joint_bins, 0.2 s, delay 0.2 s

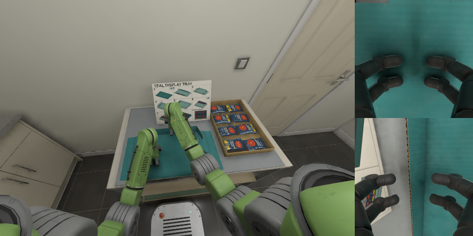R joints -21 9 43 56 135 118 -20, 592 -27 59, 24 -1 -97, -97 -1 -24, 49, tips 19 -33 131, 18 32 131, -18 32 131, -18 -32 130. L joints -16 -21 46 86 123 143 -40, 410 102 9, 0 0 -100, 100 1 0, 32, tips 18 24 131, 18 -24 130, -18 -24 130, -18 24 130. Torso joints 743. Base. Camera 107 -7 737, 65 -6 -76, -9 -100 0

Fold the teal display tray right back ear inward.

126 121 128 133 129 126 131 98 128 128 128 128 128 128 128 128 128 128 128 128 128 128 128 128 128 128 128 78 128 128 128 128 128 128 128 128 128 128 128 128 128 128 128 128
